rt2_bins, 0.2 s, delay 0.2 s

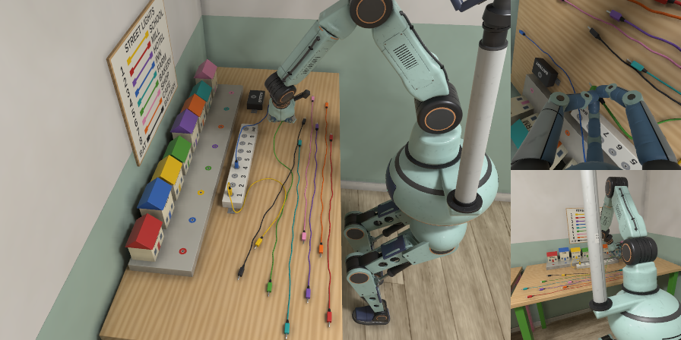R 417 -151 866, 0 -53 -85, -1 85 -53, 1, tips 0 -3 141, 10 2 145, -11 3 144. Base. Camera 329 1078 1790, 11 -71 -69, -99 -13 -2

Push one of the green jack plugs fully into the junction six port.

0 136 148 137 165 129 126 199 128 128 128 128 128 128 128 128 128 128 128 128
